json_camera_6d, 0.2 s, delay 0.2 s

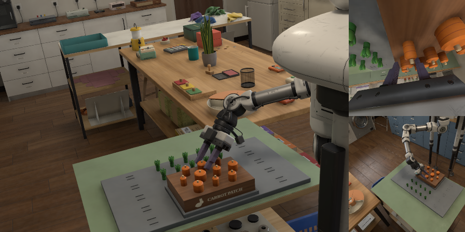R 95 158 1350, -49 87 -7, 57 25 -79, 41. Base. Camera 784, -12 -91 -39
{"arm": {"position": [0.095, 0.158, 1.350], "rotation": [0.666, 0.423, 0.615, 0.565, 0.252, -0.786], "gripper": 0.041}, "base": [0.000, 0.000, 0.000]}

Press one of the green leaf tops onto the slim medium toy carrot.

{"arm": {"position": [0.087, 0.122, 1.344], "rotation": [0.622, 0.313, 0.718, 0.654, 0.296, -0.696], "gripper": 0.036}, "base": [0.000, 0.000, 0.000]}
